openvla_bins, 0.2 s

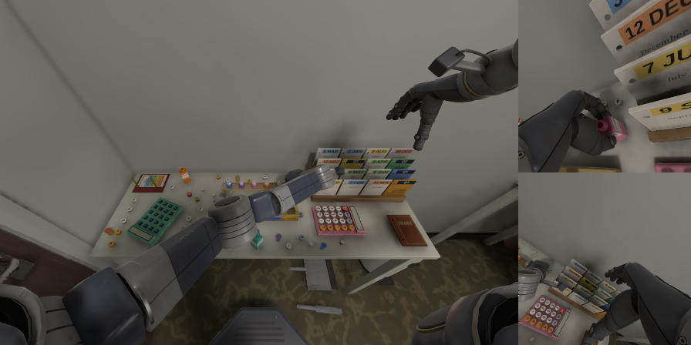R 341 -102 441, 0 67 74, 0 -74 67, 96, tips 15 -12 123, 21 106 124, 4 106 125, -13 107 122, -28 104 102. L 161 69 791, 0 67 75, 34 70 -63, 29, tips 15 -23 125, 24 -67 126, 6 -67 126, -10 -41 66, -21 -39 60. Base. Head 0 48. Camera 695, 0 -67 -74

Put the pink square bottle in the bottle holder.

128 128 128 128 128 128 255 128 128 128 128 128 128 128 128 128 128 128 128 128 128 128 128 124 125 128 128 128 33 129 115 124 127 134 127 128 134 126 128 128 126 128 128 126 128 128 128 128 128
